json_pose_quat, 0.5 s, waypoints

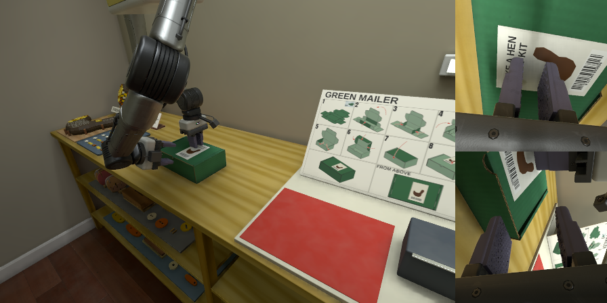R -87 -87 126, 92 9 -38, 37 4 93, 48. L 52 -42 99, 0 0 -100, -99 -10 0, 19. Base. Camera -384 -771 478, 56 69 -45, 75 -66 -7
{"right": {"position": [-0.087, -0.087, 0.126], "rotation": [0.375, 0.555, 0.616, 0.414], "gripper": 0.048}, "left": {"position": [0.052, -0.042, 0.099], "rotation": [0.000, -0.743, 0.669, 0.001], "gripper": 0.019}, "base": [0.000, 0.000, 0.000]}

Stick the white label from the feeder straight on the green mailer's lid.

{"right": {"position": [-0.086, -0.172, 0.166], "rotation": [0.287, 0.605, 0.671, 0.317], "gripper": 0.094}, "left": {"position": [0.014, -0.046, 0.094], "rotation": [0.000, -0.743, 0.669, 0.000], "gripper": 0.027}}
